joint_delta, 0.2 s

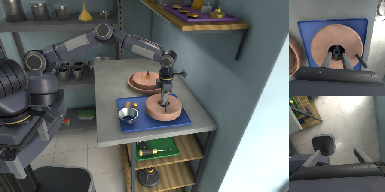R joints 84 -26 57 121 4 64 -30, 291 -308 231, 0 0 -100, 0 -100 0, 110. L joints 4 65 18 44 -37 76 22, 661 191 82, 0 0 -100, 13 -99 0, 34. Torso joints 542. Camera 585 -634 653, -2 83 -56, 100 5 3

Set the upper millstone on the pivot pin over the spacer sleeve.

L500499500500500500498500
